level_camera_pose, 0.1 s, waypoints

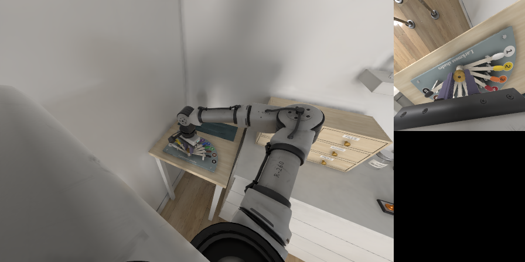R -41 553 430, 0 100 0, -76 0 65, 25. Camera 1418, 0 70 72, 100 0 0
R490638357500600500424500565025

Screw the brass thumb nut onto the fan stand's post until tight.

R490638357500600500483500599000
